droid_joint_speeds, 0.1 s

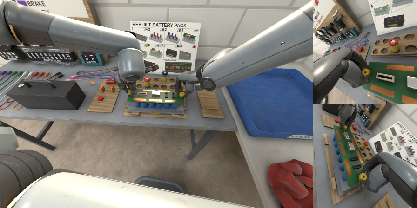R joints 149 41 -148 127 133 3 12, 509 -48 110, 0 0 -100, 68 73 0, 18, tips 17 29 123, 25 63 125, 6 63 124, -14 43 57. L joints 114 72 -109 120 -105 83 -65, 485 194 108, 0 0 -100, -68 -73 0, 17, tips 17 -29 124, 25 -64 125, 6 -62 124, -14 -43 57. Torso joints 548. Base. Head 9 52. Camera 124 12 496, 61 10 -78, 16 -99 0

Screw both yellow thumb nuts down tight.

[-0.96, 1.35, 0.90, -0.20, -0.27, -1.09, -1.62, 0.80, 0.000, -0.013, 0.002, 0.000, 0.000, 0.000, 0.000, 0.000, 0.000, 0.000, 0.000, 0.000, -0.06, -0.46, 0.03, -0.36, 0.35, 0.57, 0.99, 0.81, 0.000, 0.000, 0.000, 0.000, 0.000, 0.000, 0.000, 0.000, 0.000, 0.000, 0.000, 0.000, 0.006, 0.000, 0.000, 0.00, 0.00, 0.00]
